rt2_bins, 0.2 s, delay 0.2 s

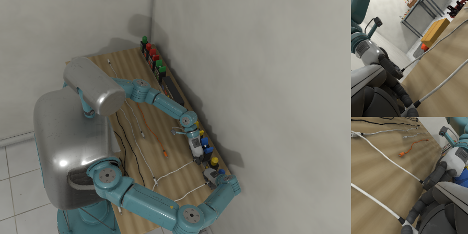R 528 -282 49, 8 0 -100, -3 100 0, 0, tips 18 36 107, 19 55 108, 6 45 62. L 528 -157 47, 12 -22 -97, 6 98 -21, 0, tips 19 -36 107, 19 -55 108, 7 -45 62. Base. Camera 28 -665 1295, 33 51 -80, 91 -41 11

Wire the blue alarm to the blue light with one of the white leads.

0 128 128 129 128 128 128 255 129 130 127 128 127 126 128 128 128 129 128 129 127 127 128 253 128 126 127 129 130 127 128 128 128 128 128 128
